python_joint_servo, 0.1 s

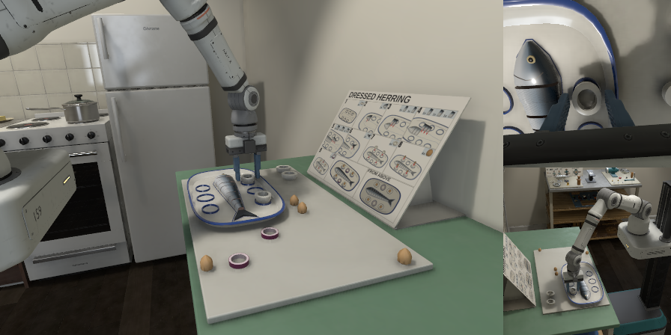R joints -32 58 85 0 36 -58, 581 324 42, 0 1 -100, 100 0 0, 48. Torso joints 590. Camera 350 -506 327, 27 92 -29, 95 -29 -4
arm.servo_j([-0.555, 1.014, 1.485, 0.007, 0.634, -1.017])
arm.gripper.move(0.048)
torso.move(0.590)

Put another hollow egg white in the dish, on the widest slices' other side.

arm.servo_j([-0.555, 0.989, 1.492, 0.006, 0.652, -1.016])
